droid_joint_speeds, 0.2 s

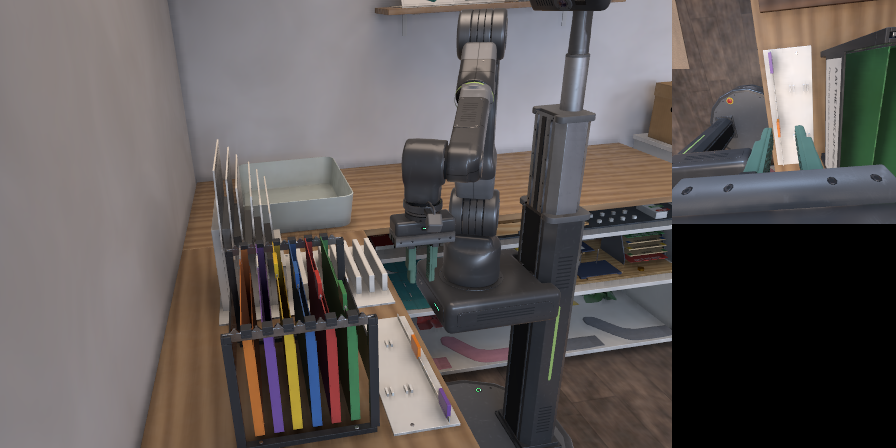R joints -62 17 95 0 68 153, 301 318 262, 1 -1 -100, 100 -1 1, 26. Torso joints 425. Base. Camera 592 1194 766, -14 -91 -40, -98 17 -5

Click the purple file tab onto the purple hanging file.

[-0.20, 0.42, 0.16, 0.00, -0.58, 0.20, 0.77, 0.000, 0.000, 0.000, 0.00]
